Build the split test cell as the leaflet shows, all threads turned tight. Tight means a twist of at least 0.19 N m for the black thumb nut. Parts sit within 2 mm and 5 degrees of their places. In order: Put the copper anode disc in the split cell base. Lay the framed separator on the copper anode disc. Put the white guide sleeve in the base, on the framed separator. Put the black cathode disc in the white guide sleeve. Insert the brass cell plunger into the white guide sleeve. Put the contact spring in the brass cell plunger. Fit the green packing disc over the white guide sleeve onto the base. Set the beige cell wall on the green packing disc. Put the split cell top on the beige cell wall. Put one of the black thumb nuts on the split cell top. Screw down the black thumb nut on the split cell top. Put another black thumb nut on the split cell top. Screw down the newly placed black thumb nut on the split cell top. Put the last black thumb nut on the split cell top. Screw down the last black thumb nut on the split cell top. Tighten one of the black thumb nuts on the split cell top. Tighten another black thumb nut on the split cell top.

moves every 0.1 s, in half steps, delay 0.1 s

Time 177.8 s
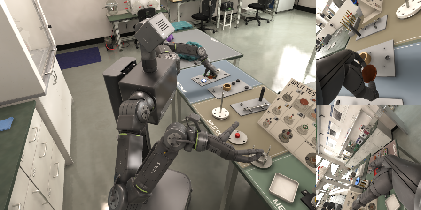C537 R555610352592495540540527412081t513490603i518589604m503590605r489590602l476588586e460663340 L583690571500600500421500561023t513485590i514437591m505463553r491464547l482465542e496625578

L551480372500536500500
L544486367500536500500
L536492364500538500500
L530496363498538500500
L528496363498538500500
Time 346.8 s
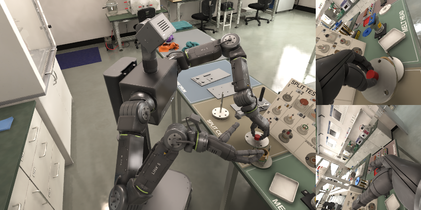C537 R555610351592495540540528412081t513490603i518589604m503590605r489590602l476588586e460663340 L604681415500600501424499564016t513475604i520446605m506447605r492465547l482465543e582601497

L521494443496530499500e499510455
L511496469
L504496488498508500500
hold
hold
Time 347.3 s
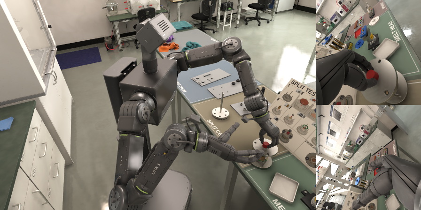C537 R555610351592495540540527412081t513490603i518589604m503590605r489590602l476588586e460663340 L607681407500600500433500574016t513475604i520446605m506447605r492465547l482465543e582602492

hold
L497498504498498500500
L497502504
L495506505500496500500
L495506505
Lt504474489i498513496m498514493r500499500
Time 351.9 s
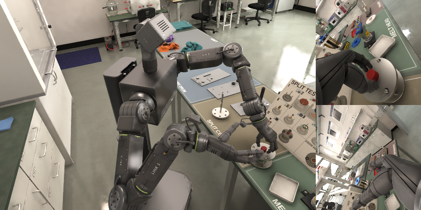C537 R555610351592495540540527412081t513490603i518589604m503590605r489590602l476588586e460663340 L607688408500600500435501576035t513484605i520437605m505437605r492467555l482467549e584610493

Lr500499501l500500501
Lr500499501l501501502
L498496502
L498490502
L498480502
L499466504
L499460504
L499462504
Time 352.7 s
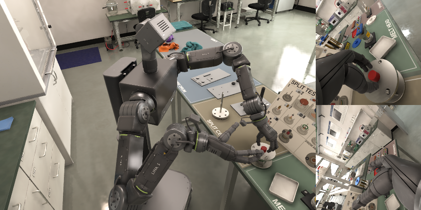C537 R555610351592495540540527412081t513490603i518589604m503590605r489590602l476588586e460663340 L607685408500600500435501576035t513484605i520437605m505437605r492466555l482468550e584608494

L498474502
hold
hold
hold
hold
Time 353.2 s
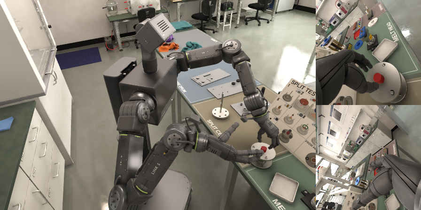C537 R555610351592495540540528412081t513490603i518589604m503590605r489590602l476588586e460663340 L607681407500600500435501576035t513484605i520437605m505437605r492466555l482468550e583606495

L499498504
Lt500504500i499495501m500506498
Lt500512501i497486501m499517488
Lt500521500i495479500m500525470
Lt500521498i494480497m500519464
Lt500514497m501509475
Lt500507498m500501488
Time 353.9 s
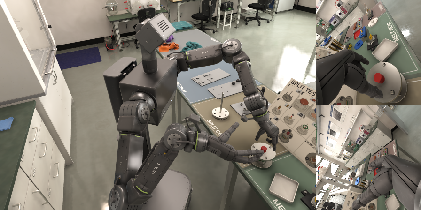C537 R555610351592495540540528412081t513490603i518589604m503590605r489590602l476588586e460663340 L607680408500600500435501576054t513506604i515415605m505463571r492466555l482468550e583606495

Lm500500495
hold
hold
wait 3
L499500520500498500500t500490501i499505500
L502500541500496500500t500484501i499511500
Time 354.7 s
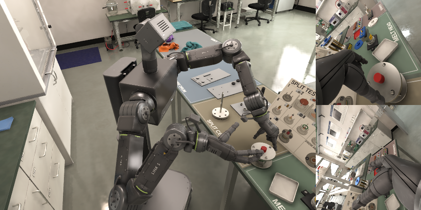C537 R555610351592495540540528412081t513490603i518589604m503590605r489590602l476588586e460663340 L607680408500600500435501576059t513510603i513414605m505464563r492466555l482468550e583606495

L504500578500492500500t500485501i500510500e500492561
L507502608500490500500t500487500i500506499e496488586
L509504631500486500500t500494500i500507499e492496612
L510504641500486500500t500495500i500509500e485514629
L509504645500484500500t500496500i500505500e478528636
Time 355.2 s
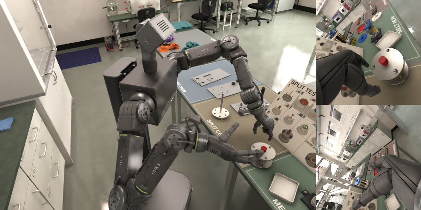C537 R555610351591495540540527412081t513490603i518589604m503590605r489590602l476588586e460663340 L608681426501600499430501572032t513491604i513430605m505464563r492466555l482468550e583605514

L509504647502484500500i500504500e468538639
L511504648502484500500t500499500e456538637
L513504648502484500500t501491499i501512498m500500498r500500499l500499499
L515504644500486500500t500499500i500502500m501500500r500500501e436540621
L520502643502486500500i500498500r500500501l500499500e429536612
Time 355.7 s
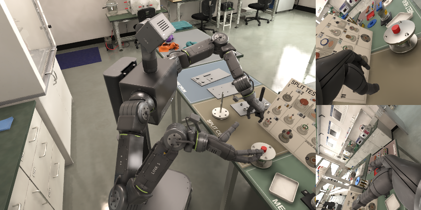C537 R555610352591495540540527412081t513490603i518589604m503590605r489590602l476588586e460663340 L611682456501600499423501563020t513484604i513440605m505464562r492466555l482467550e573613542

L524502642502486502500m500500501l500500501
L528500640502484500500t500501500
L524500638500484500500
L518500637500484500500r500500499
L510498637502486500500
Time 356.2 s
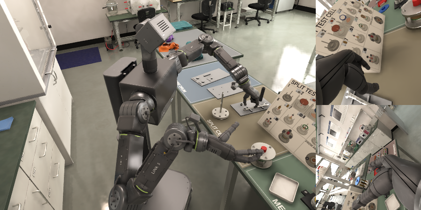C537 R555610352591495540540527412081t513490603i518589604m503590605r489590602l476588586e460663340 L617682485501600499416501555024t513486604i513436605m505464563r492466556l482467550e557620562

L504498638502486500500
L498500639502486500500
L494502639500484500500
L494506639500484500500
L498514639502484500500
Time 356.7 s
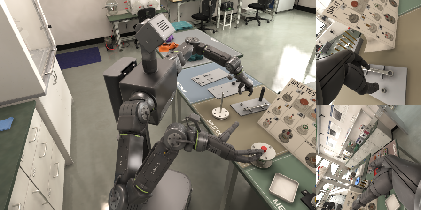C537 R555610352591495540540527412081t513490603i518589604m503590605r489590602l476588586e460663340 L617683514500600499411501546024t513486604i513436605m505464563r492466555l482467550e538627573

L506522639502486500500
L512530640502486500500
L514532640502484500500
L516534640502484500500e477514504
L516534640502484498500e488512502
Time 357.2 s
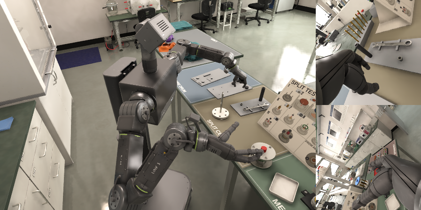C537 R555610352591495540540527412081t513490603i518589604m503590605r489590602l476588586e460663340 L620688543500600500407500536024t513486604i513436605m505464563r492466555l482467550e529630576

L516534638500484498500
L515536636502484498500
L515532630502486500500
L511526605502488500500
L510516577502490498500
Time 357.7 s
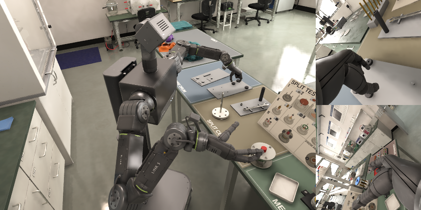C537 R555610352591495540540527412081t513490603i518589604m503590605r489590602l476588586e460663340 L623695571500600500403500526024t513486604i513436605m505464563r492466555l482467550e531630575

L505508543
L501502520
hold
L498498500500500500500
hold
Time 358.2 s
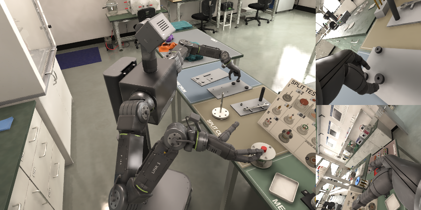C537 R555610352592495540540527412081t513490603i518589604m503590605r489590602l476588586e460663340 L624697579500600500403500522024t513486604i513436605m505464563r492466555l482467550e532630575

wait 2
L498506500
L498516498e512490498
L498530498e521488495
L498540498e526488492
L498538498e524492492
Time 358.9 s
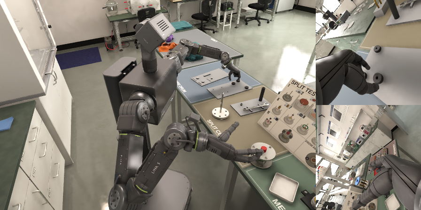C537 R555610352592495540540527412081t513490603i518589604m503590605r489590602l476588586e460663340 L624701579500600500403500522024t513486604i513436605m505464563r492466555l482467550e535628574

L498528500
L498516500
L498506500500500500500
hold
hold
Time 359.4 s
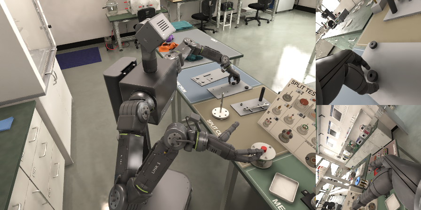C537 R555609352592495540540527412081t513490603i518589604m503590605r489590602l476588586e460663340 L625706579500600500402500522024t513486604i513436605m505464563r492466555l482467550e538628573

hold
Lt500495500i500504500
hold
Li500504500
Lt500496500i500504500
Li500504500
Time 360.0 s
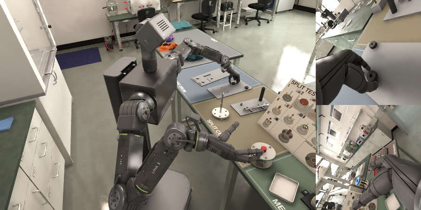C537 R555610352592495540540527412081t513490603i518589604m503590605r489590602l476588586e460663340 L625706579500600500403500522017t513481604i513440605m505464563r492466555l482467550e538628573

Lt500497500i500504500
Lt500496500i500504500
Li500504500
Lt500498499i500502499
Lt500494498i500507498m500500498r500500499l500500498
Lt500489497i501511497m500500497r500500497
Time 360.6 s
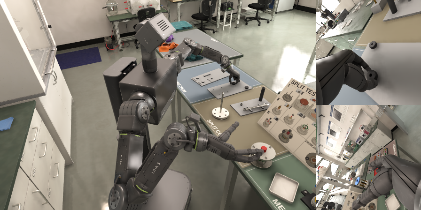C537 R555610352592495540540527412081t513490603i518589604m503590605r489590602l476588586e460663340 L625706579500600500403500522012t513478604i513444605m505464562r492466555l482467550e538628573

Ll501500498
Lt501489497m500500497r500500498l501500498
Lr500500498
Lm500500497r500500498l500500498
Li502511497r500500498l500500498
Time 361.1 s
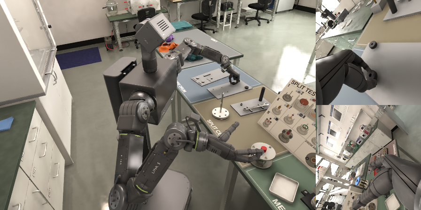C537 R555610352592495540540527412081t513490603i518589604m503590605r489590602l476588586e460663340 L625706579500600500403500522011t513477604i513444605m505464558r492466551l482467547e538628573

hold
Lm500500497r500500498l500500498
hold
hold
L496498497m500499499r500499499l500499499
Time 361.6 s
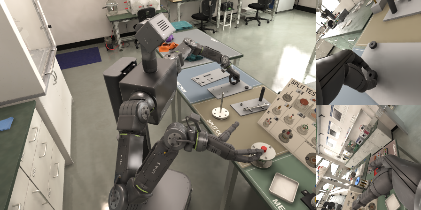C537 R555610352592495540540527412081t513490603i518589604m503590605r489590602l476588586e460663340 L625706579500600500403500522011t513477604i513444605m505464554r492467549l482467544e538628573

L497498495
hold
hold
Lm500499499r499499499l500499499
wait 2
L496490499
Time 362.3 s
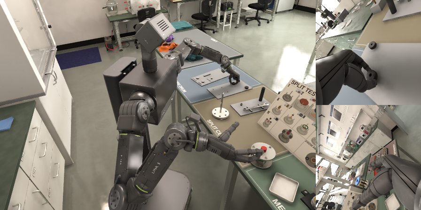C537 R555610352592495540540527412081t513490603i518589604m503590605r489590602l476588586e460663340 L625706578500600500403500522012t513477604i513444605m505462553r491465547l482465543e538628573

L496480497
L497464493
L496448485
L496440461500502500500
L495438432500504500500
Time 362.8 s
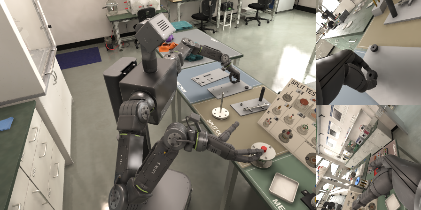C537 R555610352592495540540527412081t513490603i518589604m503590605r489590602l476588586e460663340 L624700577500600500403500522012t513477604i513444605m505462552r491465547l482465543e533628575

L494444400500506500500
L493448377500506500500
L491454365500506500500
L492456361498506500500
L490460359498506500500
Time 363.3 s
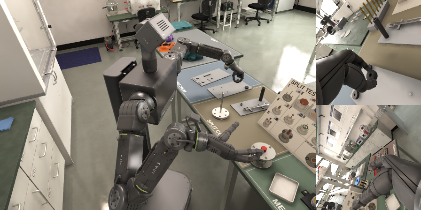C537 R555610352592495540540527412081t513490603i518589604m503590605r489590602l476588586e460663340 L623689555500600501403500526012t513477604i513444605m505462552r491465547l482465543e531626576

L490466359498506500500
L491476357498506500500
L493484357498508500500
L493492357
L491496357500508500500
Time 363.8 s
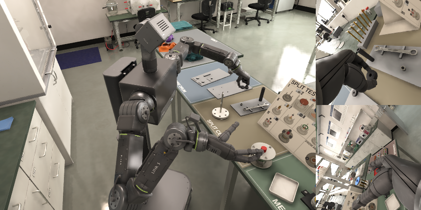C537 R555610352592495540540527412081t513490603i518589604m503590605r489590602l476588586e460663340 L622683525500600500405500530012t513477604i513444605m505462552r491465547l482465543e540625572

L491498357
L491498357500506500500
L491500357498506500500e588494443
L490500359498508500500e590494433
L490498359498508500500e589490425
